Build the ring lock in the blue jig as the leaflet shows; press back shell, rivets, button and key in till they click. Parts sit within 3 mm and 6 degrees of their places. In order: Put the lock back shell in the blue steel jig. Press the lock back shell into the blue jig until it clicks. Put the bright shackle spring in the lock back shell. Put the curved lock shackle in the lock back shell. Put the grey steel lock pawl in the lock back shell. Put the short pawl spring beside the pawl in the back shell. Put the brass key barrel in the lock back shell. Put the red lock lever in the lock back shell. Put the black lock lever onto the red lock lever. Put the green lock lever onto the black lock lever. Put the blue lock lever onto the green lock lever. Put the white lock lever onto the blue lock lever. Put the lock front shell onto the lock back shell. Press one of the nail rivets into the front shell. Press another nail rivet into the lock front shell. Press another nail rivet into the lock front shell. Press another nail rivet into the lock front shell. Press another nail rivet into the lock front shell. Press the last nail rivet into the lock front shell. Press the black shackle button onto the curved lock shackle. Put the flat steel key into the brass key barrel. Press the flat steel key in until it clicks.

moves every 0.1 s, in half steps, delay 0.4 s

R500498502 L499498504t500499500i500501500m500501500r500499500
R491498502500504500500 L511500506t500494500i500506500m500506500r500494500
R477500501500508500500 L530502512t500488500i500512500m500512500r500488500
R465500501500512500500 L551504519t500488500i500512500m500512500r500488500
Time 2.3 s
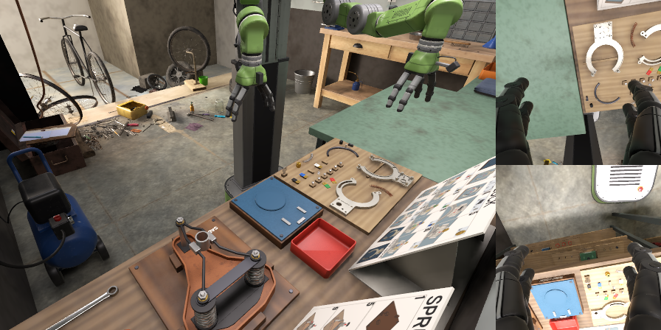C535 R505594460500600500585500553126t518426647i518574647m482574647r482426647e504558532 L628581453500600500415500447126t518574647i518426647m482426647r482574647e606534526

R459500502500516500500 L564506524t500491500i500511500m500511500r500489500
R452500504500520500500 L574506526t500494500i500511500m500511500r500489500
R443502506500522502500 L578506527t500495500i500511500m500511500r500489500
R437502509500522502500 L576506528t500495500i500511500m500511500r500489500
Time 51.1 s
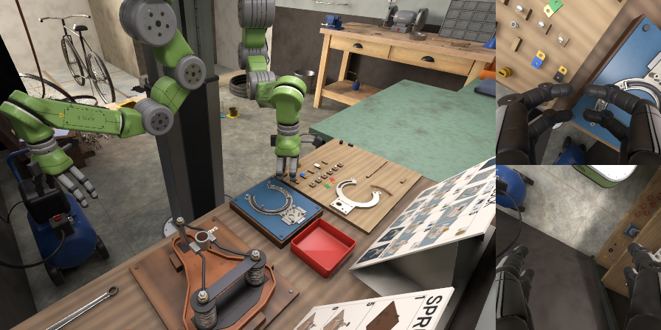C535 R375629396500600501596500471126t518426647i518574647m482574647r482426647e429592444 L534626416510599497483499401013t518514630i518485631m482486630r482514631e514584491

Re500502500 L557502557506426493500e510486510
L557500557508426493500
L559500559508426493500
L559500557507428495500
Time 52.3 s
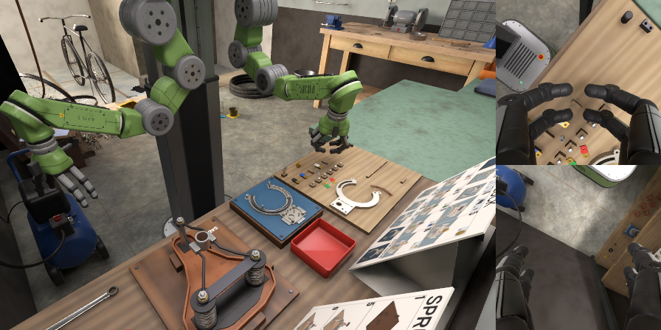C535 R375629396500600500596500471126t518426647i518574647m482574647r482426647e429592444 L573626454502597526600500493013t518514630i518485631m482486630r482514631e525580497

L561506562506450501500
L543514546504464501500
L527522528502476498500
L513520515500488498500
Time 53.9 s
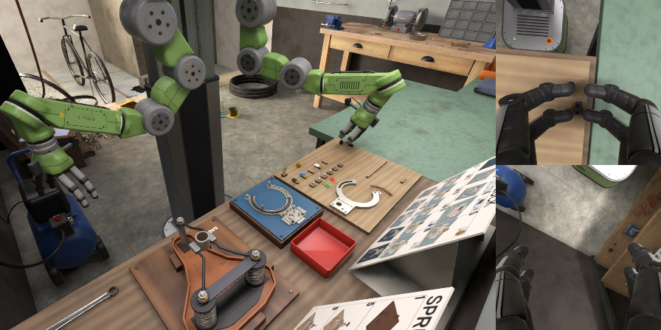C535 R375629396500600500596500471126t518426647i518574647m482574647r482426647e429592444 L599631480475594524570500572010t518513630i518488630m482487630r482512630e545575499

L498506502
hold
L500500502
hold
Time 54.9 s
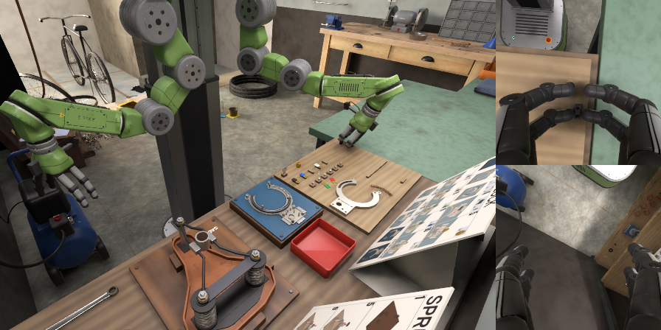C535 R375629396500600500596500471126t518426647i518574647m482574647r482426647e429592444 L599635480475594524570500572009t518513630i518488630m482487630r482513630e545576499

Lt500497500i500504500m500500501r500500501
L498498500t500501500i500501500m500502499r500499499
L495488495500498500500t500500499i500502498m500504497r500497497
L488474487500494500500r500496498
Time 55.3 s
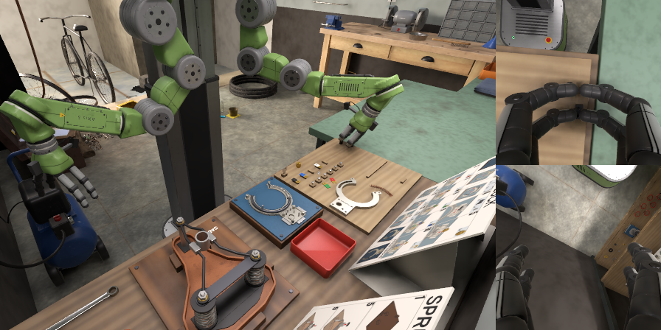C535 R375629396500600500596500471126t518426647i518574647m482574647r482426647e429592444 L599635480475594524570500572000t518507630i518493630m482491631r482509631e545576499

L472472466500488500500t500497498i500504497m500506497r500494497
L457478444500480500500t500498499i500503499m500504498r500495498
L448484428500474500500
L443490421498470502500
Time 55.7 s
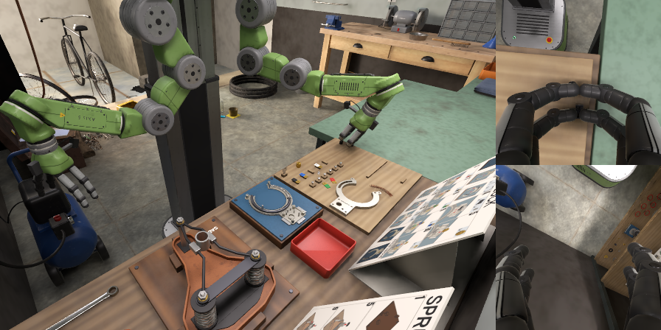C535 R375629396500600500596500471126t518426647i518574647m482574647r482426647e429592444 L598633478475594524569500572000t518508630i518494630m482491631r482509631e545575499

L439492420498466502500
L439492420500462500500
L439492420500460500500
L440490418498460502500
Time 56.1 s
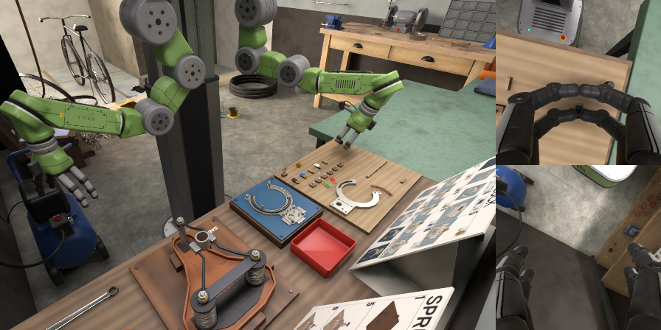C535 R375629396500600500596500471126t518426647i518574647m482574647r482426647e429592444 L588629465472594520557499582000t518507630i518494630m482491631r482509631e542572496

Re500502500 L440492418498460502500e483496482
L440492418498458502500e483504482
L440492418498456500500
L439492420498456500500
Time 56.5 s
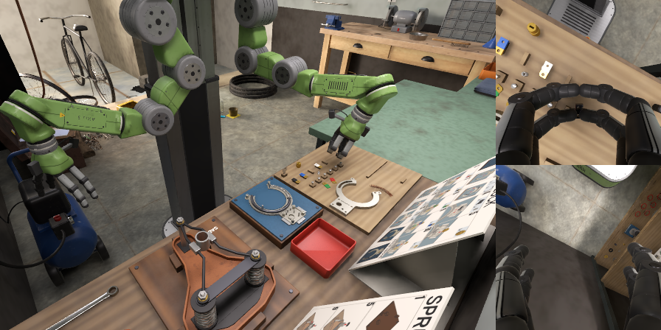C535 R375629396500600500596500471126t518426647i518574647m482574647r482426647e429592444 L575627447468594512531499595000t518507630i518494630m482491631r482509631e538572492

L439490420498456502500
L441490420496456501500
L442490418496458499500
L439492420498460500500
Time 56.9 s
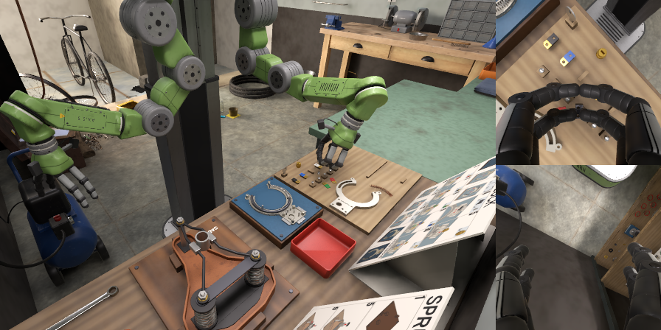C535 R375629396500600500596500471126t518426647i518574647m482574647r482426647e429593444 L560625426466594500496498600000t518507630i518494630m482491631r482509631e534577486

L439492420498460500500
L440492418498462500500e480508467
L441490420496466501500i500502499
L443490423496468501500
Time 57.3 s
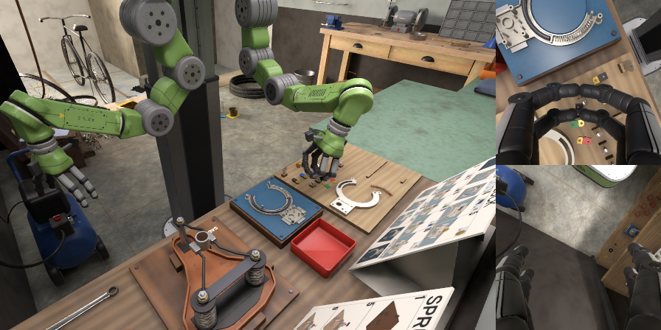C535 R375629396500600500596500471126t518426647i518574647m482574647r482426647e429593444 L548624410468594490469499595000t518507630i518494630m482491631r482509631e531583481

L449494430496474499500
L459502442496480499500
L471512461498486500500
L484516478498490500500
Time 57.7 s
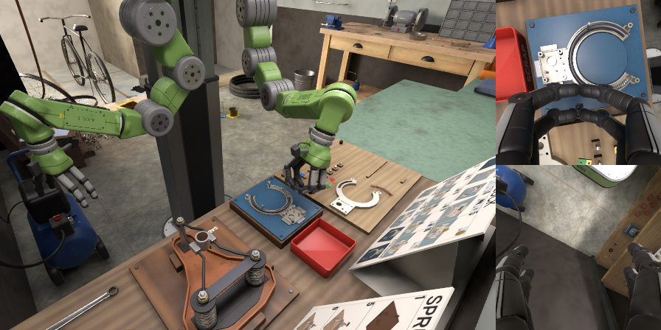C535 R375629396500600501596500471126t518426647i518574647m482574647r482426647e429593444 L535623392471594482445499583000t518507630i518494630m482491631r482509631e527585473

L494512491
hold
hold
hold
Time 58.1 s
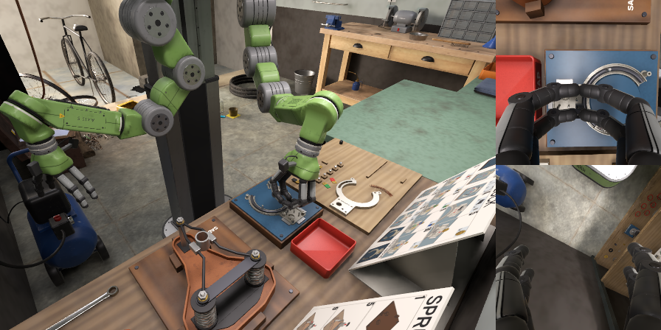C535 R375629396500600501596500471126t518426647i518574647m482574647r482426647e429593444 L526625380474594478433499575000t518507630i518494630m482491631r482509631e523585466

L501500504t500499500
L501504504502502500500
L501504504
L502504502500500500500t500499499
L502506502
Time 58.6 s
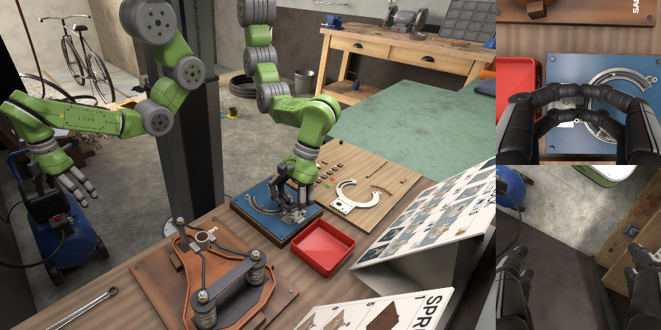C535 R375629396500600500596500471126t518426647i518574647m482574647r482426647e429593444 L526626379474594477433500574000t518507630i518494630m482491631r482509631e523585466

L500506502
L499504504
L499504504
L502502502
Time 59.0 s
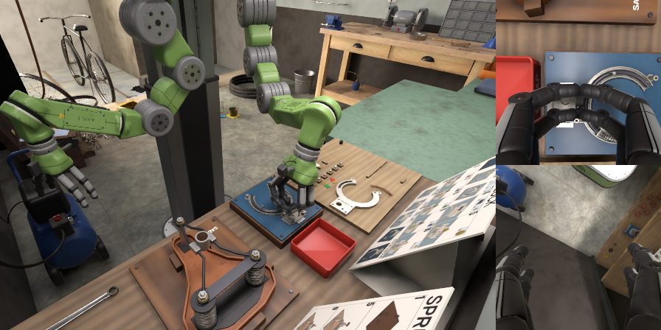C535 R375629396500600501596500471126t518426647i518574647m482574647r482426647e429593444 L526627380474594478434499575000t518507630i518494630m482491631r482509631e523585466

Lm500505498
hold
hold
Lt500498499
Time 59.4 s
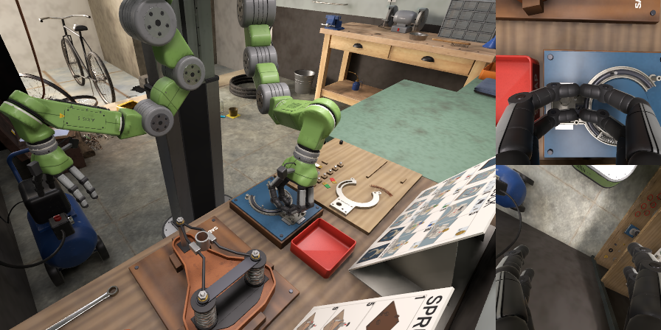C535 R375629396500600501596500471126t518426647i518574647m482574647r482426647e429593444 L526628380474594478434499575000t518508630i518494630m482491631r482509631e523585466

Lm500504498r500496498
Lt500501500i500499500m500501499r500498499
Lt500503500i500495500m500498499r500501499
Lt500504500i500494500m500497499r500502499
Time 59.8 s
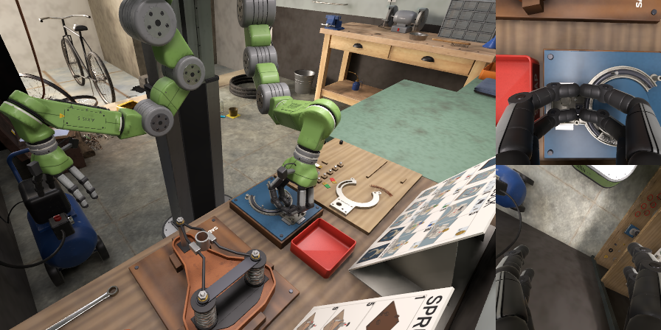C535 R375629396500600501596500471126t518426647i518574647m482574647r482426647e429593444 L526628380474594478434499575000t518507630i518494630m482491631r482509631e523585466

Lr500503499
Lr500502500
L501492506500502500500
L506478511500508498500
L517476528500520498500
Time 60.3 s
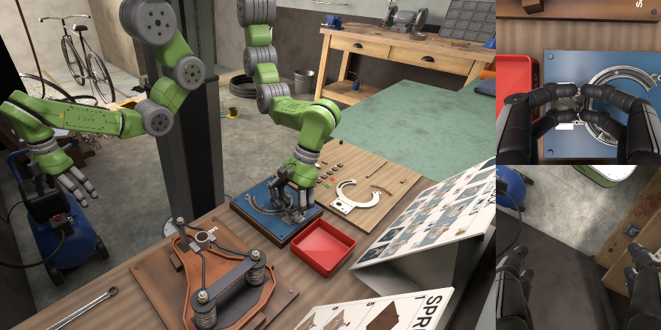C535 R375629396500600501596500471126t518426647i518574647m482574647r482426647e429593444 L526628380474594478433499575004t518510630i518490630m482490630r482510630e523585466

L530482553503536496500
L540492572503550495500
L546498581504564493500
L546504583504570491500
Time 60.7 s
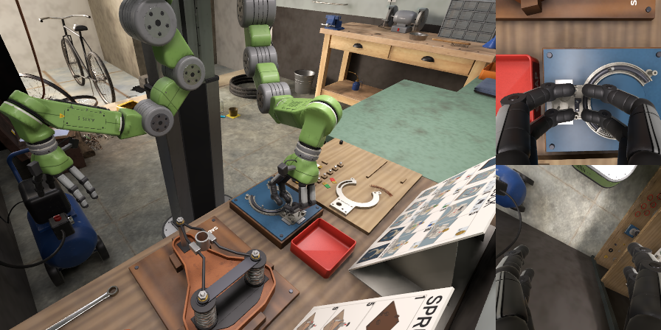C535 R375629396500600501596500471126t518426647i518574647m482574647r482426647e429593444 L527625381474594480437499578007t518511630i518488630m482488630r482511630e523585466

L544504581504572491500
L545504579502574490500
L545504579500576490500
L544506581500574490500
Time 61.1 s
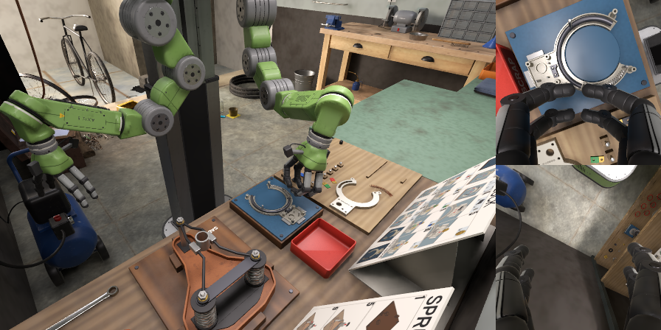C535 R375629396500600501596500471126t518426647i518574647m482574647r482426647e429593444 L536624397473596492473501596007t518511630i518488630m482488630r482511630e526584471

L545506585500572492500
L544506583498566491500
L539510576497556493500
Re500502500 L531518558499542496500e490482537
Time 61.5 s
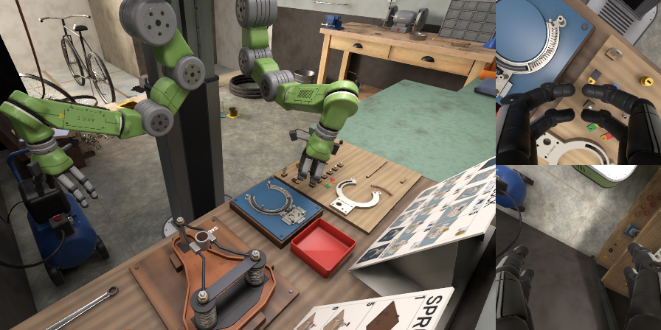C535 R375629396500600501596500471126t518426647i518574647m482574647r482426647e429593444 L546626414480598504527501596007t518511630i518488630m482488630r482511630e527579479

L521526537500526498500
L512522521500514498500
L504512509500506498500
hold
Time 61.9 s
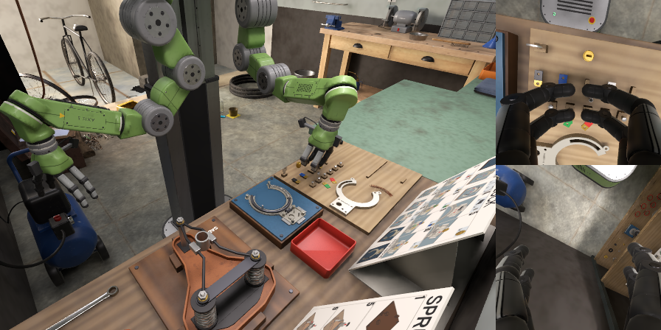C535 R375629396500600501596500471126t518426647i518574647m482574647r482426647e429593444 L556628431488599509567501575007t518511630i518488630m482488630r482512630e525577490

hold
hold
L499504504t500502500i500498500m500498500r500502500
L501508504500502498500
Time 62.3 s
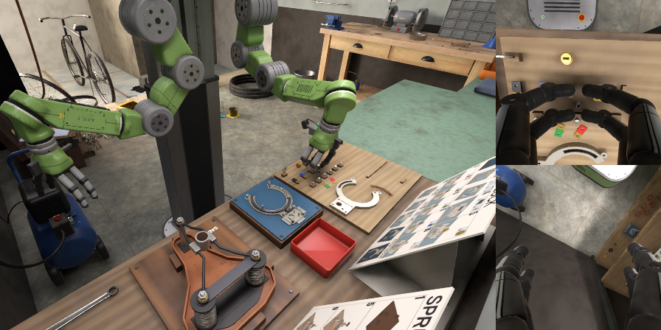C535 R375629396500600500596500471126t518426647i518574647m482574647r482426647e429593444 L558631434490599510573501568007t518511630i518488630m482488630r482511630e524576493

L501510504
L500510502
L500510502
L500510502
L500508502
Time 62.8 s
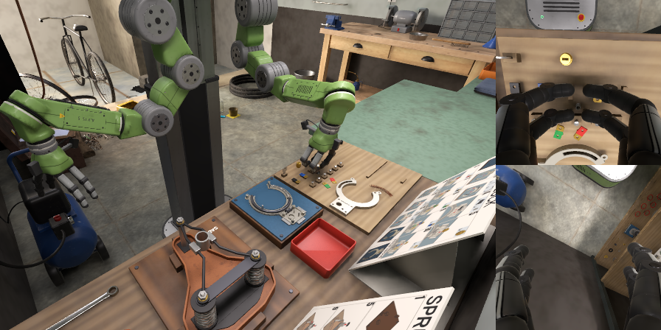C535 R375629396500600500596500471126t518426647i518574647m482574647r482426647e429593444 L558632435490599511574500568009t518513630i518487630m482487630r482513630e524577493

L500504502
hold
hold
hold
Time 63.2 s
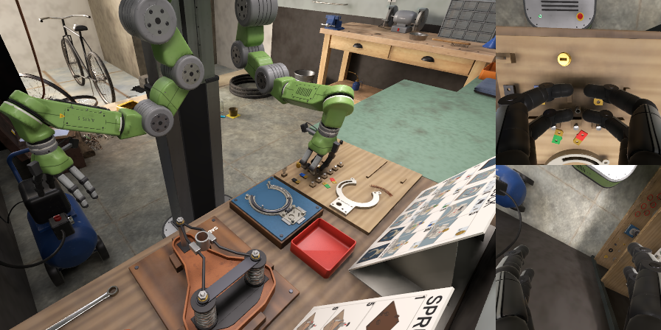C535 R375629396500600501596500471126t518426647i518574647m482574647r482426647e429593444 L558635435491599511574499567011t518513630i518486630m482486631r482513630e523578494

Lt500495500i500505500m500505500r500495500
hold
Li500505500m500505500r500495500
Lt500497501i500505500m500505500r500495500
Lt500497501i500505500m500501500r500499500
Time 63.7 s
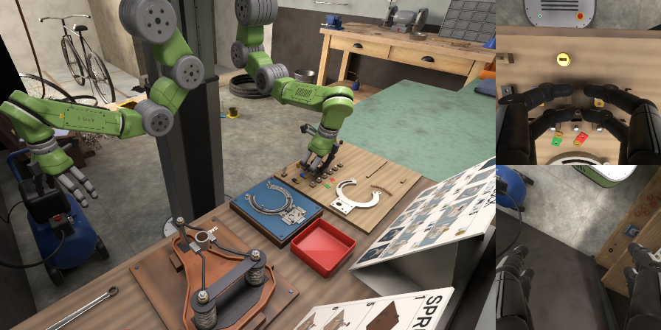C535 R375629396500600501596500471126t518426647i518574647m482574647r482426647e429593444 L558636435491599511574500567011t518513630i518486630m482486631r482513630e523578494

Lt500497500r500500499
L498494500500502500500t500500499i500501499m500503498r500497498
L497480495500506500500i500502498m500504498r500495498
L488470479500518500500t500499498i500503497m500505497
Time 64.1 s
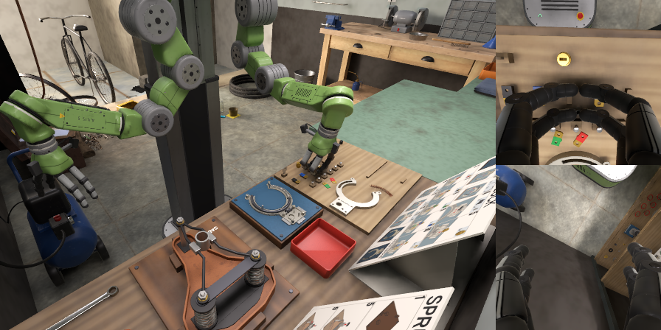C535 R375629396500600500596500471126t518426647i518574647m482574647r482426647e429593444 L558635435491599511574500567000t518508631i518492631m482491631r482509631e523578494

L475472456500534500500t500498499i500503498m500505498r500495498
L467476436500550500500
L460482426500564500500
L459486424500572502500
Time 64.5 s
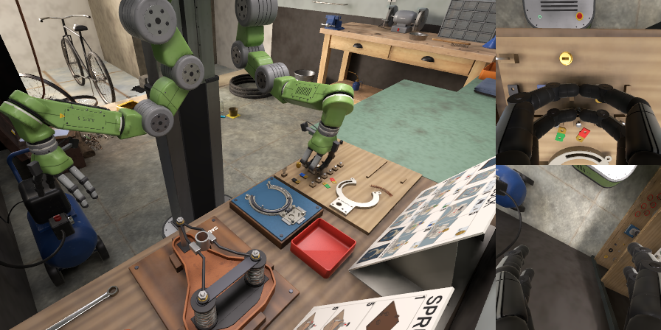C535 R375629396500600500596500471126t518426647i518574647m482574647r482426647e429593444 L557633433491599511576500564000t518508630i518494630m482491631r482509631e523577493

L458488426498572502500
L460486426498574500500
L462486429498574500500
L460486428498572502500
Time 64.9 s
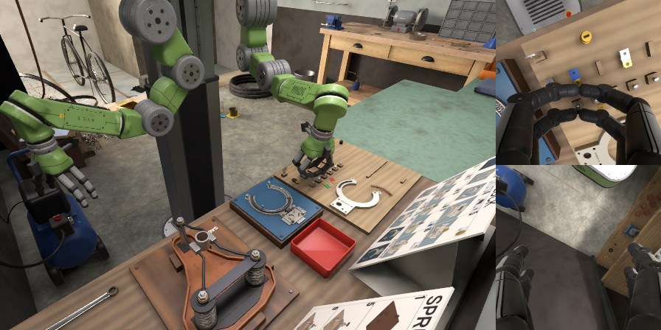C535 R375629396500600500596500471126t518426647i518574647m482574647r482426647e429593444 L550628419496599514596499528000t518507630i518494630m482491631r482509631e523572483

L458488426498572502500
L460490426498566502500e483486445
L465494433496556499500e484494450
Re502492500 L472502447496542499500e485498462
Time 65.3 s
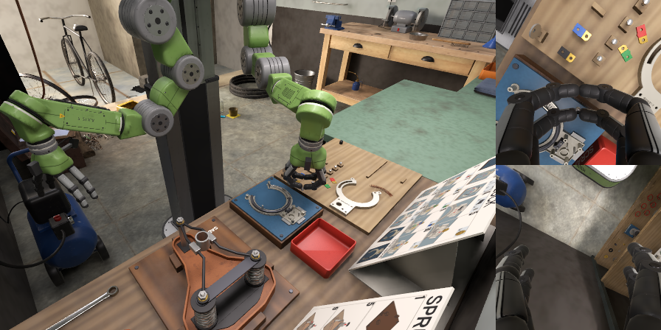C535 R375629396500600500596500471126t518426647i518574647m482574647r482426647e429593444 L541626403504599515596500473000t518507630i518494630m482491631r482509631e521566470

L483512466498528502500
L490516481498516502500
hold
hold
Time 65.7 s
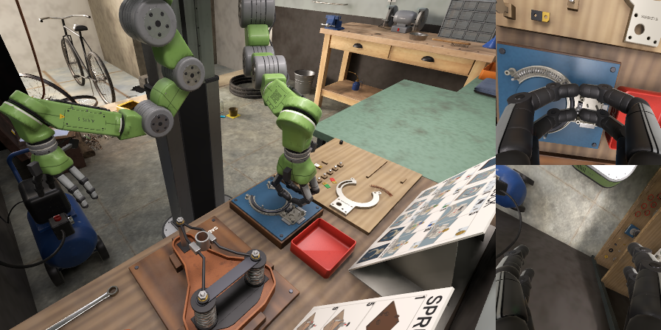C535 R375629396500600501596500471126t518426647i518574647m482574647r482426647e429593444 L533624387510599511574500433000t518507630i518494630m482491631r482509631e517562458

hold
hold
L502502502
L504506503
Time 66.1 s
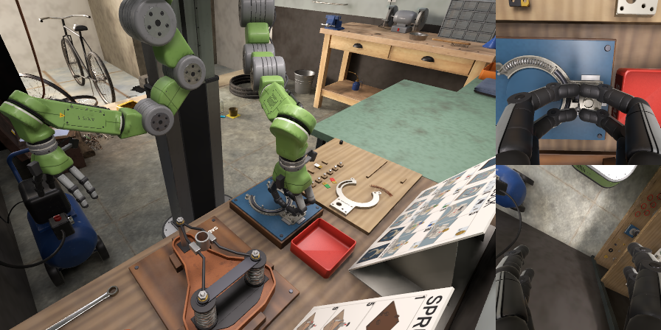C535 R375629396500600501596500471126t518426647i518574647m482574647r482426647e430592444 L531627383510599510567501426000t518507630i518494630m482491631r482509631e516561453

L504506503
L501506504
L499508504
L499508504
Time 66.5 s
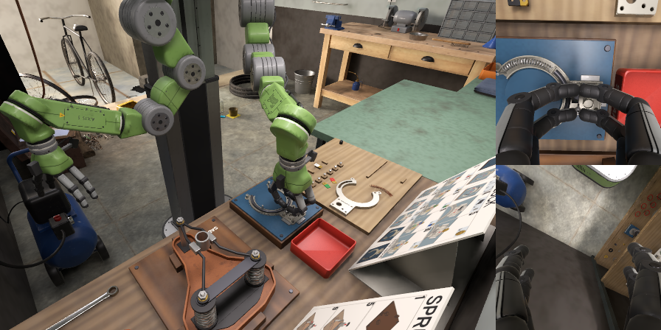C535 R375629396500600501596500471126t518426647i518574647m482574647r482426647e429592444 L531628383510599510567500426000t518507630i518494630m482491631r482509631e516562454

L500506502
L500506502
hold
hold
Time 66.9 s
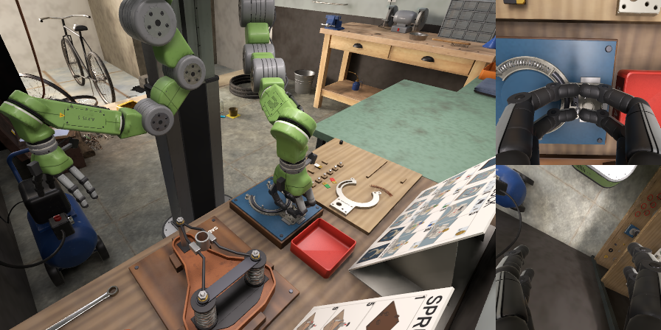C535 R375629396500600501596500471126t518426647i518574647m482574647r482426647e429592444 L531629383510599510567500426000t518507630i518494630m482491631r482509631e516563454

hold
hold
hold
hold
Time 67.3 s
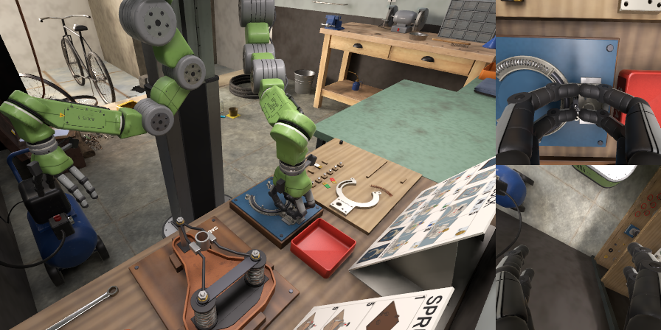C535 R375629396500600501596500471126t518426647i518574647m482574647r482426647e429592444 L531630383510599510567500426000t518507630i518494630m482491631r482509631e516563454

hold
Lt500501500i500500499m500503498r500497498
Lt500503500i500497500m500500499r500500499
Lt500504500i500495500m500498499r500502499
Li500495501m500497499r500503499
hold
L501494504r500501500
L502482509
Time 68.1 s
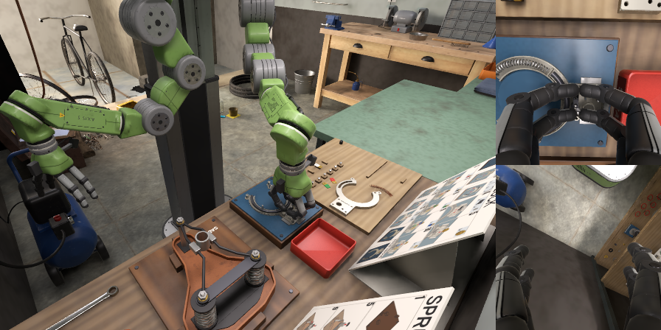C535 R375629396500600501596500471126t518426647i518574647m482574647r482426647e429592444 L531630383510599510567500426000t518509630i518493630m482491631r482509631e516563454

L504472519
L510476549498498502500
L515486577495498503500
L518496598497498505500
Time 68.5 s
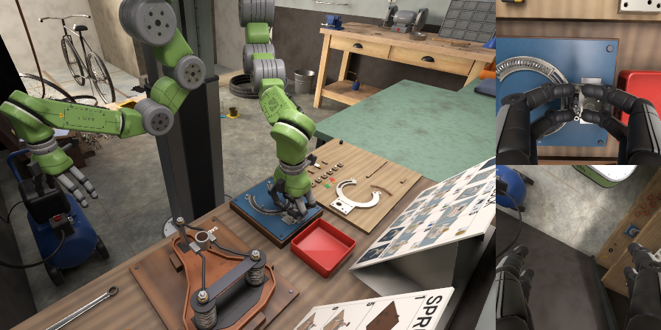C535 R375629396500600501596500471126t518426647i518574647m482574647r482426647e429592444 L531630383510599510567500426006t518511630i518489630m482488630r482512630e516563454

L520500607497498505500
L522502609496498507500
L522504607496496507500
L523504605497496505500
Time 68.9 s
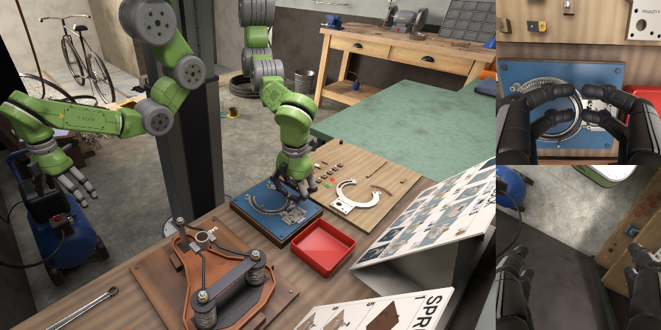C535 R375629396500600501596500471126t518426647i518574647m482574647r482426647e430592444 L534625395509599506568499426006t518511630i518488631m482488630r482511630e516566465

L521506603497498505500
L518508592499498506500
L515514577
L511522553502498502500
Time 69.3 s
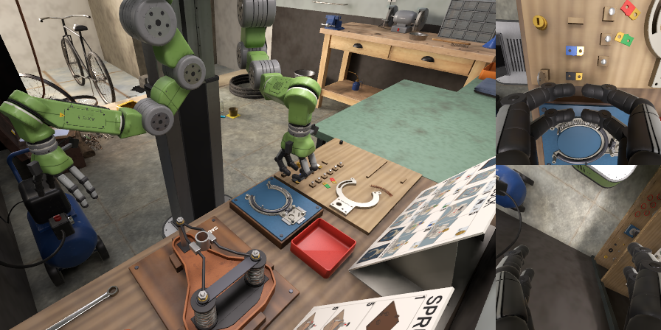C535 R375629396500600501596500471126t518426647i518574647m482574647r482426647e429592444 L538626418504600502569499428006t518511630i518488631m482488630r482511630e516573488

L506526530
L503518513500500500500
hold
hold
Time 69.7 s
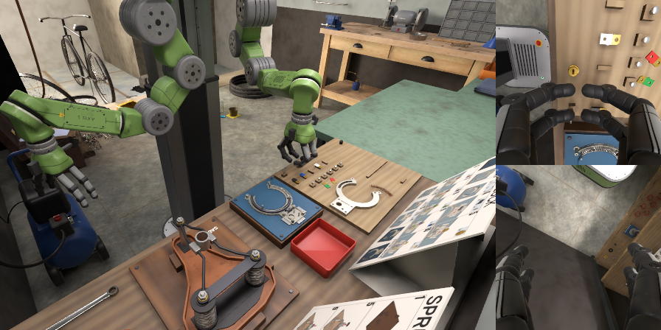C535 R375629396500600500596500471126t518426647i518574647m482574647r482426647e429592444 L542628436501600499570499429006t518511630i518488631m482488630r482511630e513575505

L500500502t500501500r500501500
L500504502502504500500t500507500i500494500m500494500r500506500
L500508502502508500500i500493500m500493500r500507500
hold
L500500502500502500500
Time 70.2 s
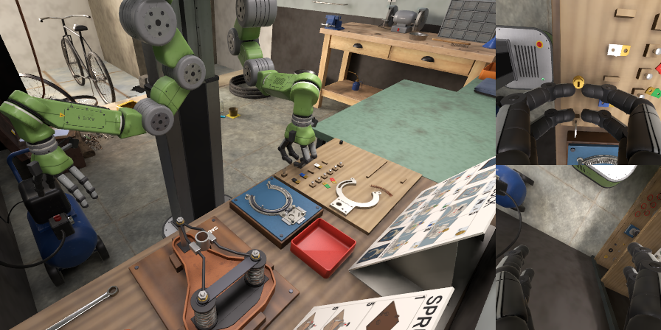C535 R375629396500600501596500471126t518426647i518574647m482574647r482426647e429592444 L543631438500600499570499429006t518511630i518488631m482488630r482511630e512577509

hold
L500500502
L502506502e500512500
L502510502
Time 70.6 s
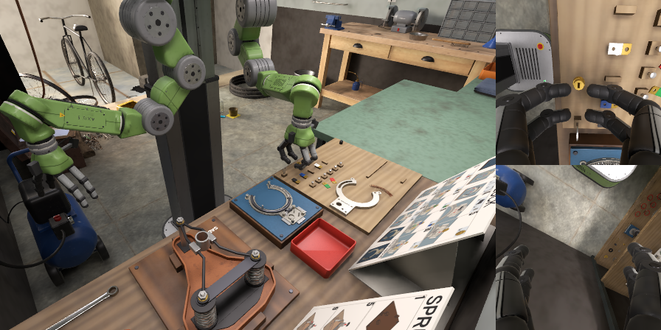C535 R375629396500600500596500471126t518426647i518574647m482574647r482426647e429592444 L542632438500600500568500427019t518518630i518483631m482482630r482517630e513577508

L500512502
L500512502
L500510502
L502506502
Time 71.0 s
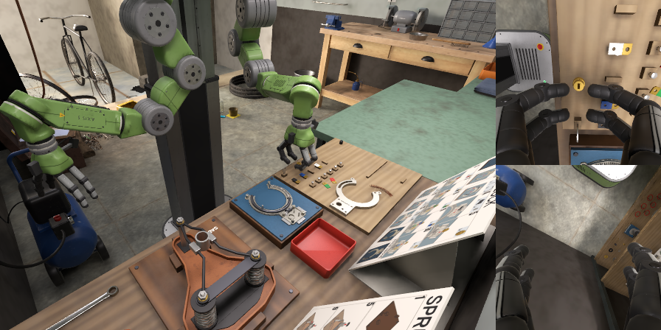C535 R375629396500600500596500471126t518426647i518574647m482574647r482426647e429592444 L543633438500600500568500426020t518518630i518482631m482481630r482518630e513579508

hold
hold
L500500502
hold
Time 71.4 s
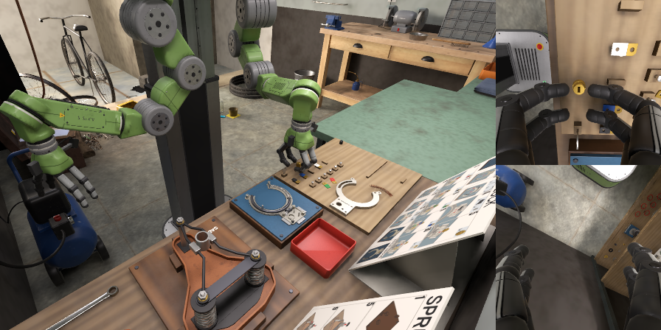C535 R375629396500600500596500471126t518426647i518574647m482574647r482426647e429592444 L542635438500600500568500426020t518518630i518482631m482481630r482518630e513580508

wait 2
Lt500494500i500505500m500505500r500495500
hold
Li500505500
Lt500497500i500505500m500505500r500495500
Lt500502500i500500499m500505500r500495500
Lm500505500
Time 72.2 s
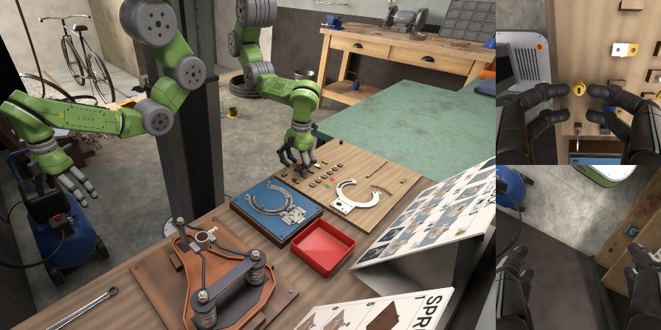C535 R375629396500600500596500471126t518426647i518574647m482574647r482426647e429592444 L543636438500600500568500426016t518515630i518483631m482483630r482517630e513580509

Li500499499m500505500r500495500
Lm500505500r500495500
Lm500505500r500495500
Lt500497499i500502499m500501499r500499499
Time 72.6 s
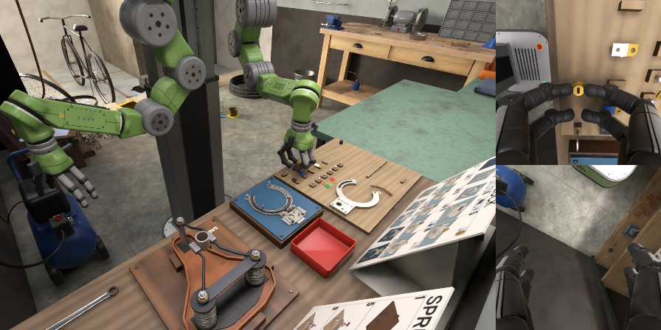C535 R375629396500600500596500471126t518426647i518574647m482574647r482426647e429592444 L543636438500600500568500426012t518514631i518486631m482489630r482511630e513580509

Lt500495498i500506498m500504497r500496497
Lt500494500i500504500m500503499r500497499
Lt500499500i500501500m500502499r500498499
Lt500497499i500504498m500505498r500495498
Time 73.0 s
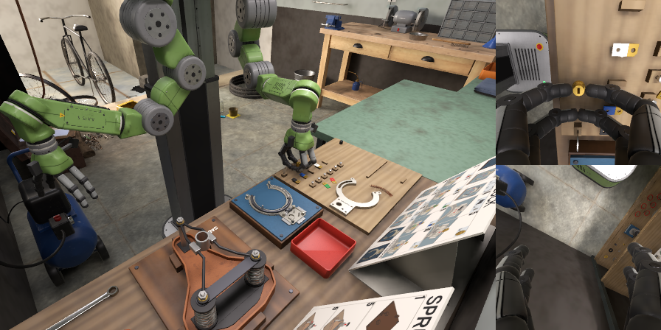C535 R375629396500600500596500471126t518426647i518574647m482574647r482426647e429592444 L543636438500600500568500426014t518515630i518485630m482493631r482507631e513580509

Lt500497497i500506496m500506496r500494496
hold
L500490502t500495498i500507497m500507497r500493497
L500474500m500507497
L497462485
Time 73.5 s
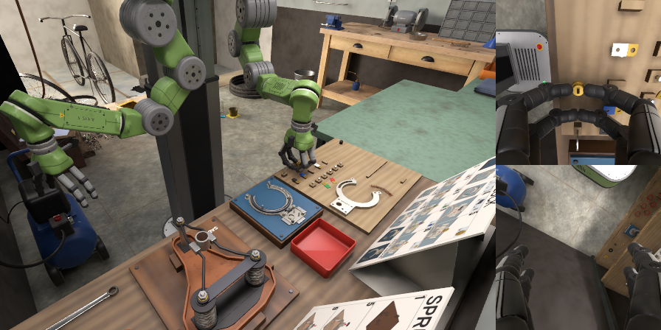C535 R375629396500600500596500471126t518426647i518574647m482574647r482426647e429592444 L543636438500600500568500426011t518513631i518486631m482494630r482506630e513580509

L491458457
L484464429
L479476408
L476486399
